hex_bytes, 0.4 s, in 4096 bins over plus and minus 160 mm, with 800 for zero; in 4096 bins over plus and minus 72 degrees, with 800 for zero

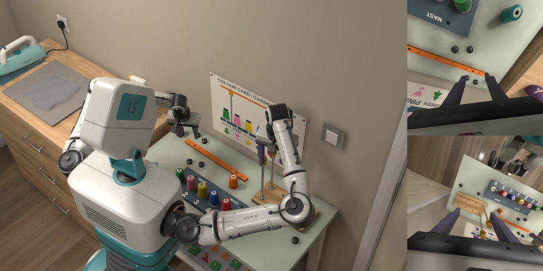R 177 1227 1072, 3 100 8, -90 0 44, 90. L -147 1438 1453, 6 95 30, -98 0 20, 58. Base. Camera 1554, -4 70 71, 100 6 0

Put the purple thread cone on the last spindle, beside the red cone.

8008008008008008004C5498A8C9A18457088C38C6800800800
